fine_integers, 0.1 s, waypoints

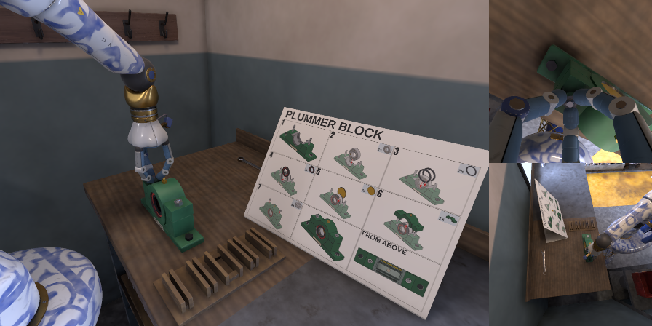R 444 68 953, 0 0 -100, -24 -97 0, 11, tips 0 -14 146, 12 6 146, -12 7 146. Base. Camera 51 -475 1292, 75 50 -43, 56 -83 1
44414,6805,95342,-31149,3843,-1,1121,0,-1379,14634,1163,579,14583,-1196,735,14577,0,0,0

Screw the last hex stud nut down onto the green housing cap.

44407,6663,95322,-30342,8291,75,3,0,72,13883,-549,-224,13590,400,-56,13680,-6,2,0
